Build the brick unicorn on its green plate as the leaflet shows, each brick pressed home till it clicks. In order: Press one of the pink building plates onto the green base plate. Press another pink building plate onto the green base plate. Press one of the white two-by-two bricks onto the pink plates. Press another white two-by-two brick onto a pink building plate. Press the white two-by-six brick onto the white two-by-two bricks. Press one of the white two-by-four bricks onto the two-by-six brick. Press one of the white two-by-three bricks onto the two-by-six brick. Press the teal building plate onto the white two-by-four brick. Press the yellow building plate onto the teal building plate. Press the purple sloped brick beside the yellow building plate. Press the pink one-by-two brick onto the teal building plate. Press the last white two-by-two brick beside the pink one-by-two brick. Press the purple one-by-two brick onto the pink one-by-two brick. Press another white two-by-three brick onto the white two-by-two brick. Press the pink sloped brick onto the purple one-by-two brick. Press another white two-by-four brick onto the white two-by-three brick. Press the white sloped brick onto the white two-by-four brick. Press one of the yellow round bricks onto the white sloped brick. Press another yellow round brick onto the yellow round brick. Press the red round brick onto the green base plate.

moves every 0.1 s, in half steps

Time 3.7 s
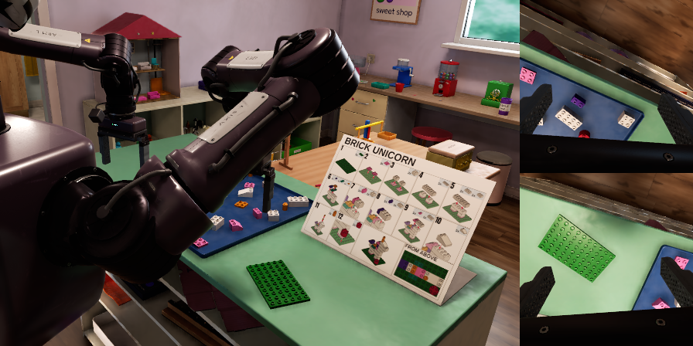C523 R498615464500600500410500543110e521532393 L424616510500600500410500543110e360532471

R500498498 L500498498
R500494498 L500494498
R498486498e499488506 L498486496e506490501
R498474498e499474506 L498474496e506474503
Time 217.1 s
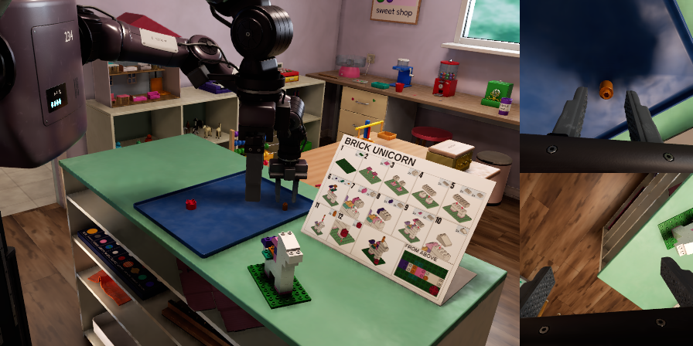C523 R504576405500600500504500600110e449493355 L529659561500600500600500506038e465551544

L496502499
L496506497
L496514497
L496522499
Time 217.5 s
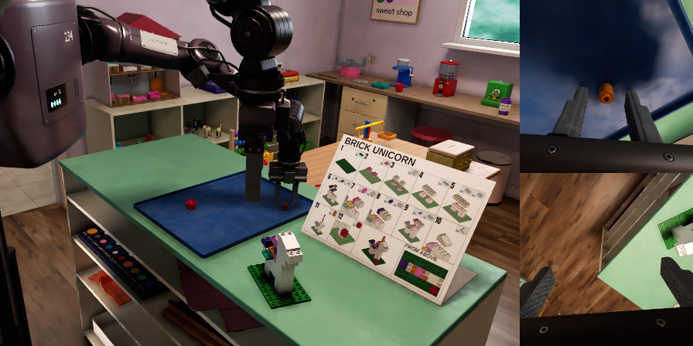C523 R504576405500600500504500600110e449493355 L530662561500600500600500506038e465553542

L496520499
L496516497
hold
hold
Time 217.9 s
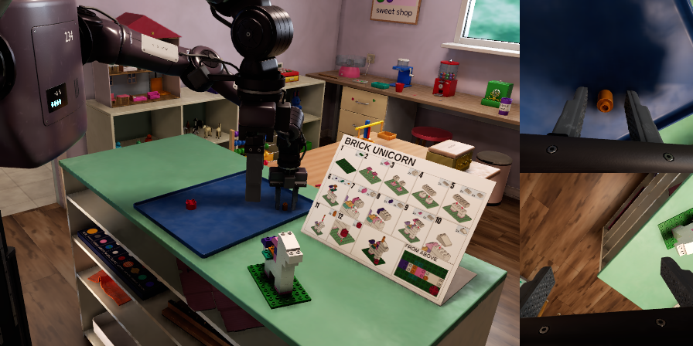C523 R504576405500600500504500600110e449493355 L530666561500600500600500506038e466557539

hold
hold
hold
L492496499
hold
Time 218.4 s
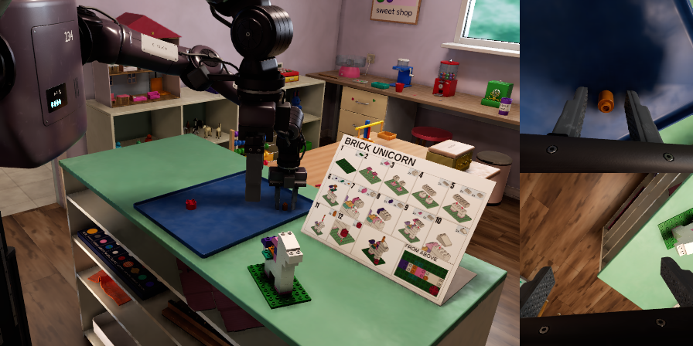C523 R504576405500600500504500600110e449493355 L529666561500600500600500506038e466557540

hold
hold
L496496497500500500462
hold
hold
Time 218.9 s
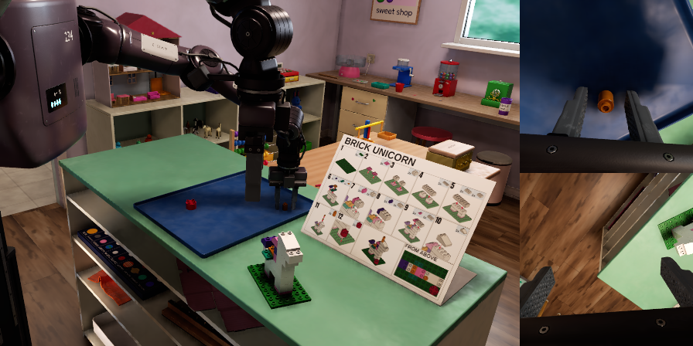C523 R504576405500600500504500600110e449493355 L530666561500600500600500506037e466557539

hold
hold
hold
L494482497
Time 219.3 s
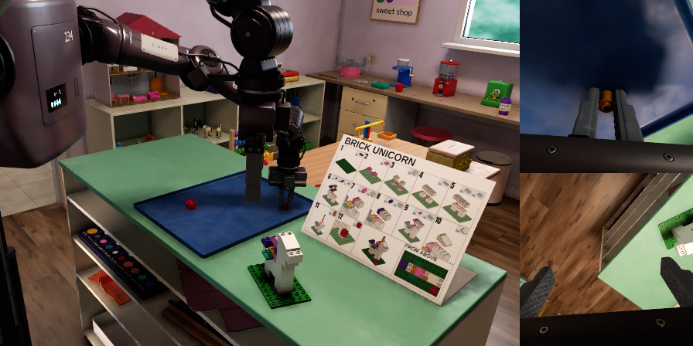C523 R504576405500600500504500600110e449493355 L530666561500600500600500506015e466557539

L494458497
L493442479500508500500
L489442443500520500500
L487446415500530500500
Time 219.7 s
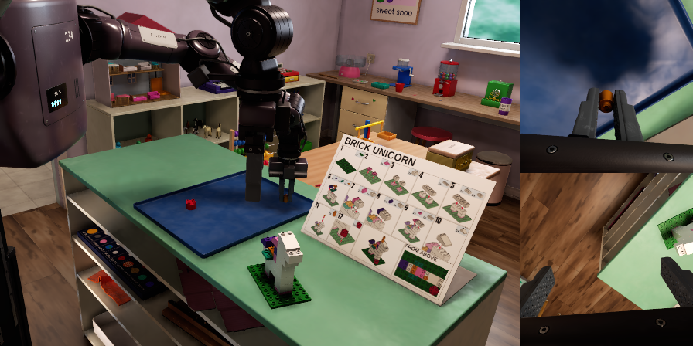C523 R504576405500600500504500600110e449493355 L529656556500600500600500499015e463547547

L488452403500534500500e502454504
L488458401500534500500
L488460401500534500500
L488460403500534502500
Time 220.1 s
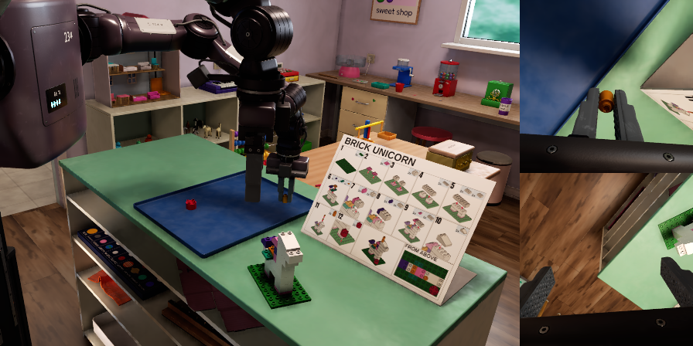C523 R504576405500600500504500600110e449493355 L527646535501600500596499473015e463538549

L488462403500532502500
L488466401500532500500
L489466399500534500500
L487468399500534500500
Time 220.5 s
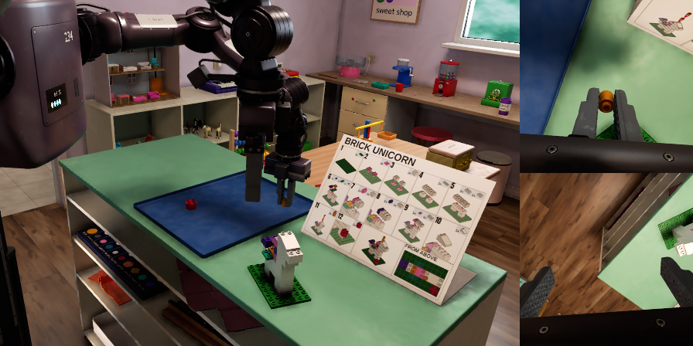C523 R504576405500600500504500600110e449493355 L525639513500600500586500450015e467533544

L489470399500532500500e526480452
L487474399500532500500
L487474399500534500500
L487476399498534500500
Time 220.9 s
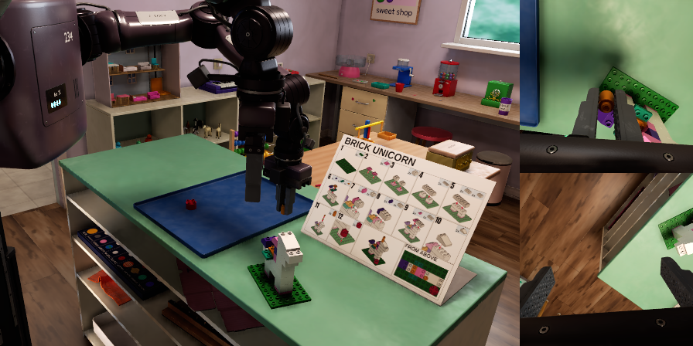C523 R504576405500600500504500600110e449493355 L523633491500600501571500430015e472530534

L489478399498532500500
L490480403500532500500
L489480409500532500500e519488423
L489484425500534500500
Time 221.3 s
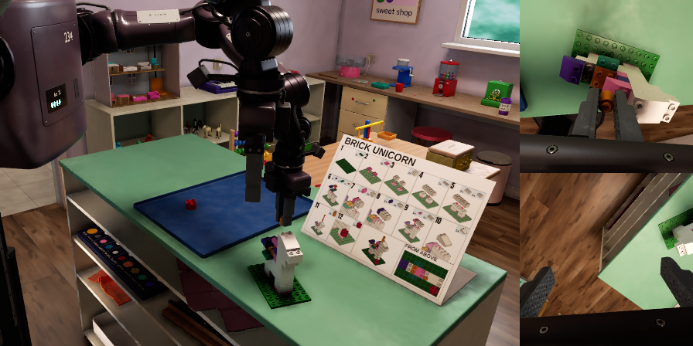C523 R504576404500600500504500600110e449493355 L522629469500600500551500414015e476527520

L493488446500534500500
L494492468498526500500
L497496488
hold
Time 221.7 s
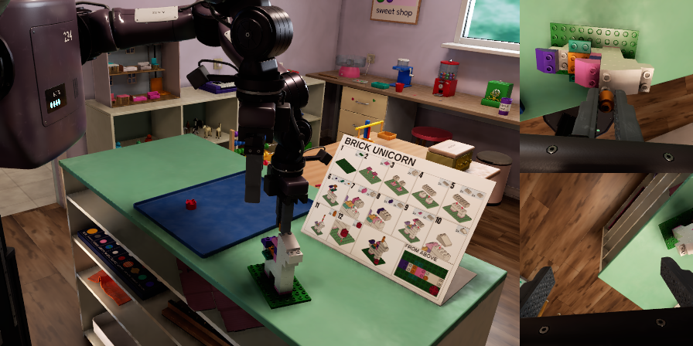C523 R504576404500600500504500600110e449493355 L521627461500600500535500406015e477526513

hold
hold
hold
hold
L500500502
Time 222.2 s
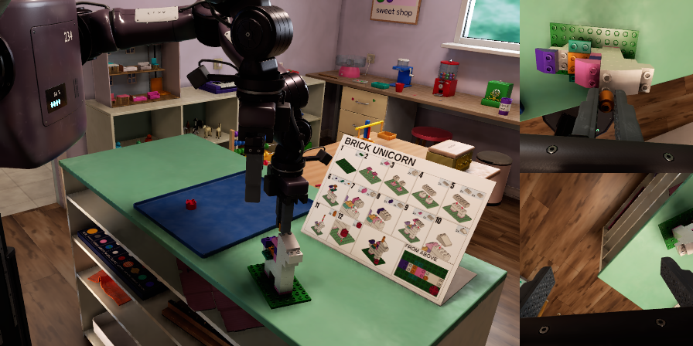C523 R504576404500600500504500600110e449493355 L521627461500600500535500406015e477526514

L500500504
hold
hold
hold
L498500500
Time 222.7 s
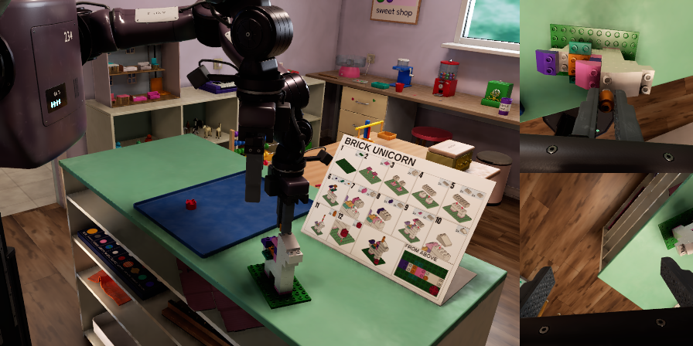C523 R504576404500600500504500600110e449493355 L521627461500600500535500406015e477526514

L498504502
hold
L496502502
hold
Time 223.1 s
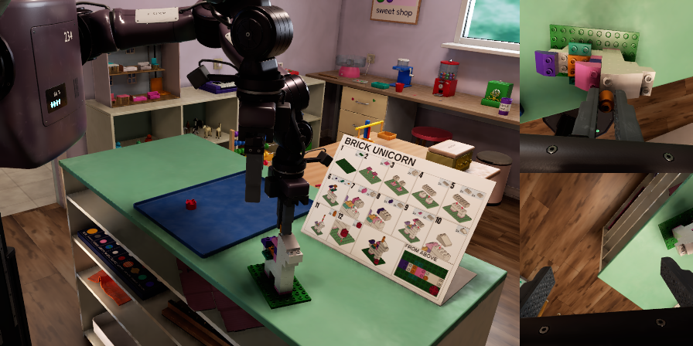C523 R504576404500600500504500600110e449493355 L521628461500600499535500406015e477526513

L496500500
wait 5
L498506502
L498512502
L498512502
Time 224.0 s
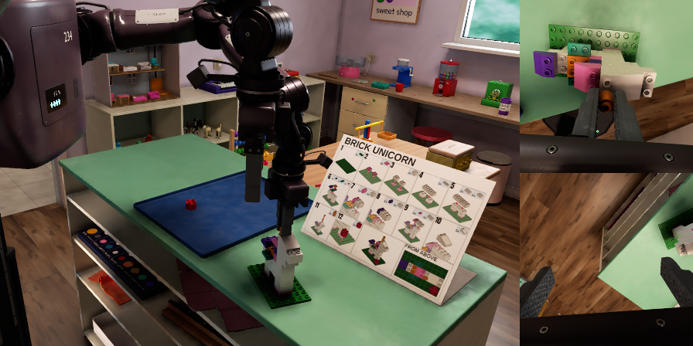C523 R504576404500600500504500600110e449493355 L521630461500600499535500406015e477527513

L498510502502500500500
L498510502
hold
L498506502
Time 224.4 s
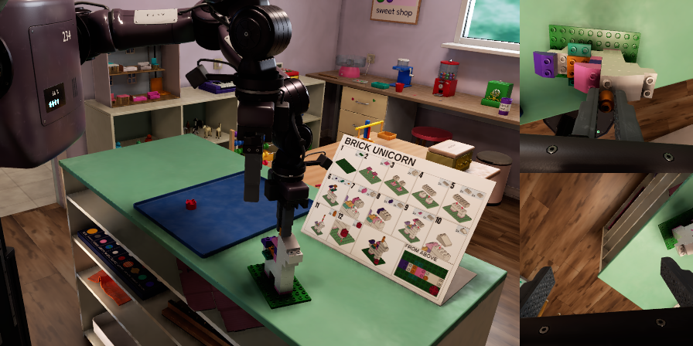C523 R504576404500600500504500600110e449493355 L521630461500600500535500406015e478528512

L498502502
L498500502
hold
hold
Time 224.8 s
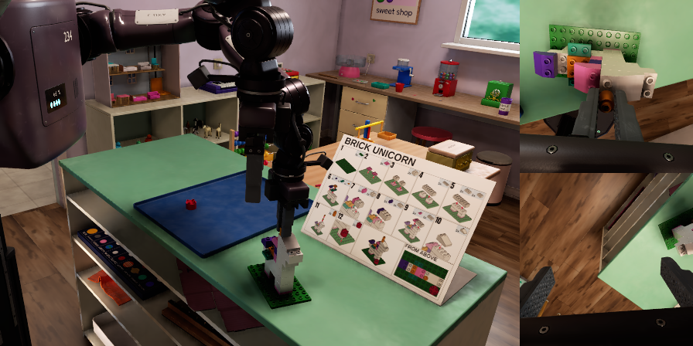C523 R504576404500600500504500600110e449493355 L521630461499600500535500406015e477528512

L496500502500500498513
hold
L498500502500500500500
hold
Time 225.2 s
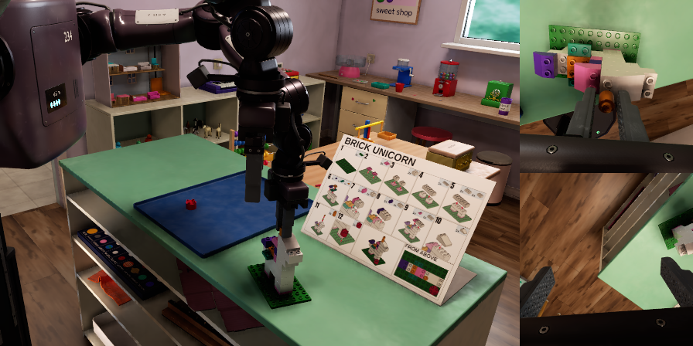C523 R504576404500600500504500600110e449493355 L521630461500600500535500406021e477528513

hold
hold
L496496500
L496482500
L498466502
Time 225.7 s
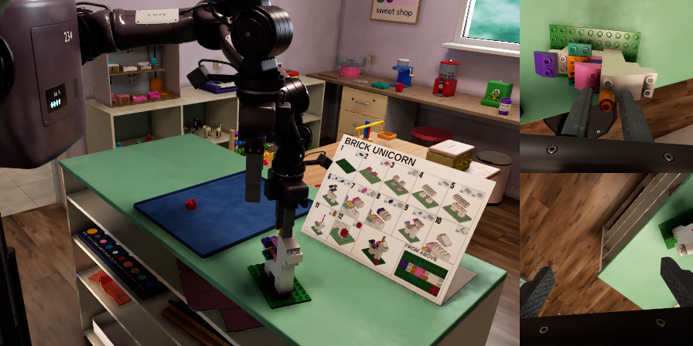C523 R504576404500600500504500600110e449493355 L521629461500600500535500406028e477527513

L498456502
L496454500
L496460500
L496470502
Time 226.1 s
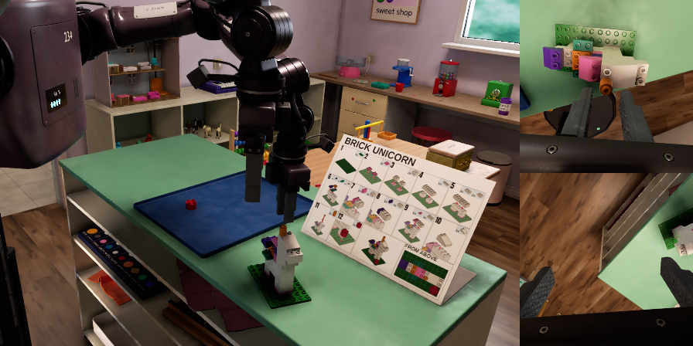C523 R504576404500600500504500600110e449493355 L521619461500600500535500406028e476522515

L498484502
L498494500
hold
hold
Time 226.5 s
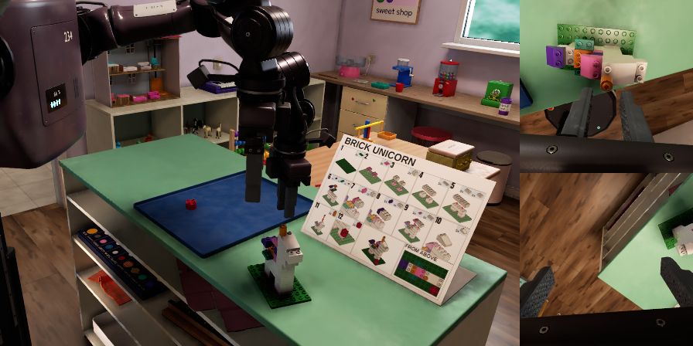C523 R504576404500600500504500600110e449493355 L521618461500600500535500406028e476521515

B499502496
B495508483
B490517465
B486525450
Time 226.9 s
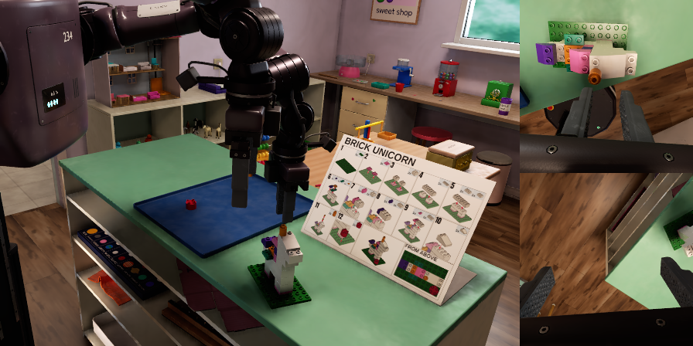C523 R499577400499600500511500599110e442493355 L520618456500600500528500404028e478521514

B483531441
B482532437
B484530440
B487525449
